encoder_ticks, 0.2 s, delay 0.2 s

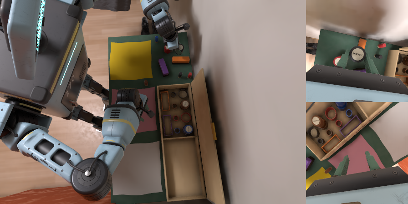R joints 118 20 -114 117 -103 71 -72, 406 -64 153, 25 -4 -97, -14 -99 0, 50. L joints 92 62 -92 113 55 -72 75, 498 338 126, 41 12 -91, 29 -96 0, 43. Torso joints 489. Base. Camera 491 -236 1039, -6 26 -96, 97 23 0
3385,2276,747,3384,877,2855,1227,50,3094,2757,1000,3338,2673,1225,2899,43,489,0,0,2048

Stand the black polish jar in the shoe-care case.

3382,2276,745,3382,876,2853,1226,50,3112,2589,993,3287,2670,1158,2990,30,490,0,0,2048
